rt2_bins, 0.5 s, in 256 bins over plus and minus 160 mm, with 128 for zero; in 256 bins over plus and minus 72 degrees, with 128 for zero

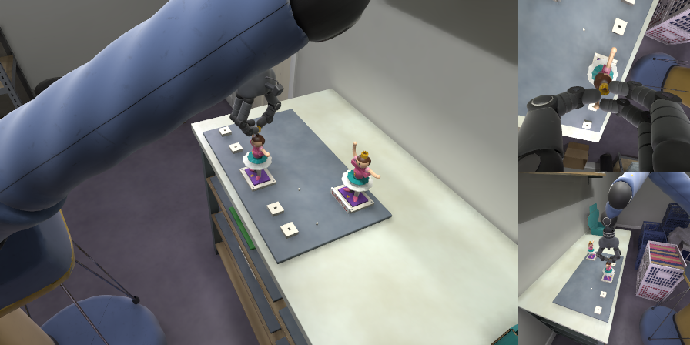R 691 -97 195, -3 -5 -100, -100 -8 4, 4, tips 0 -16 159, 15 16 161, -15 4 158. Camera 252 -729 764, 42 59 -69, 82 -57 1

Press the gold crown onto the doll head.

0 129 128 125 129 126 128 255 128 127 128 128 129 128 128 129 128
